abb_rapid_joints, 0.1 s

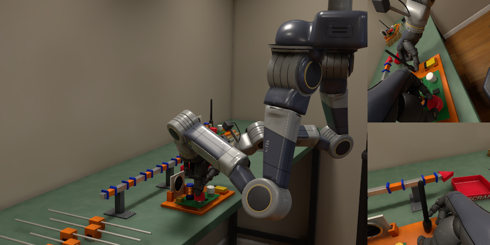R joints 79 22 -127 109 -23 -60 109, 441 -38 45, 35 53 -77, 83 -55 0, 25, tips 14 19 124, 15 75 125, 6 44 73, -10 41 63, -21 40 58. L joints 69 21 -77 108 55 -92 -56, 367 118 66, 1 -2 -100, -19 98 -2, 9, tips 15 -29 124, 16 -61 124, 7 -44 74, -10 -41 66, -22 -39 60. Torso joints 623. Base. Camera -262 1385 533, 47 -86 -19, -88 -48 1
T_ROB_R: MoveAbsJ [78.8,21.7,-126.7,108.7,-22.7,-59.7,108.5], vmax, fine, tool0;
T_ROB_R: g_MoveTo 25.5;
T_ROB_R: Set_thumb [14.4,19.0,124.4];
T_ROB_R: Set_index [14.9,75.2,125.5];
T_ROB_R: Set_middle [6.3,43.8,73.4];
T_ROB_R: Set_ring [-9.8,41.0,62.7];
T_ROB_R: Set_little [-21.2,39.7,58.2];
T_ROB_L: MoveAbsJ [68.9,21.3,-76.8,108.5,55.4,-91.8,-56.1], vmax, fine, tool0;
T_ROB_L: g_MoveTo 8.6;
T_ROB_L: Set_thumb [15.1,-28.8,124.3];
T_ROB_L: Set_index [15.5,-61.2,124.5];
T_ROB_L: Set_middle [6.7,-43.5,74.0];
T_ROB_L: Set_ring [-9.8,-40.5,66.3];
T_ROB_L: Set_little [-21.7,-39.2,60.0];
Set_torso [622.7];
Set_base [0.0,0.0,0.0];

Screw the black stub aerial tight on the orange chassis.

T_ROB_R: MoveAbsJ [78.7,21.5,-126.3,108.6,-22.4,-59.6,108.1], vmax, fine, tool0;
T_ROB_R: g_MoveTo 25.2;
T_ROB_R: Set_thumb [14.0,19.4,124.4];
T_ROB_R: Set_index [15.0,74.6,125.5];
T_ROB_R: Set_middle [6.3,43.9,73.8];
T_ROB_R: Set_ring [-9.8,41.0,65.1];
T_ROB_R: Set_little [-21.3,38.7,59.5];
T_ROB_L: MoveAbsJ [68.6,20.7,-77.9,107.0,53.8,-90.8,-56.5], vmax, fine, tool0;
T_ROB_L: g_MoveTo 22.7;
T_ROB_L: Set_thumb [15.0,-28.8,124.2];
T_ROB_L: Set_index [11.7,-90.4,126.8];
T_ROB_L: Set_middle [6.6,-43.5,73.8];
T_ROB_L: Set_ring [-9.8,-40.5,66.4];
T_ROB_L: Set_little [-21.5,-39.2,60.1];
Set_torso [621.7];
Set_base [0.2,-0.2,0.0];
